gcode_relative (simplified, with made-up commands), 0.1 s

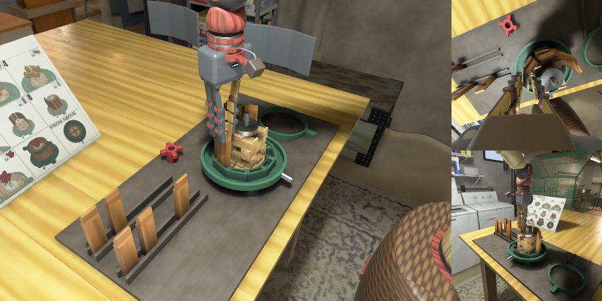R 552 116 166, -1 -1 -100, -17 -99 1, 22. Camera 196 548 558, 49 -60 -63, -76 -64 2

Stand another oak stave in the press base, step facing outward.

G91 G1 X0.4 Y1.2 Z11.8 A-0.1 B0.1 C0.5 S25.0
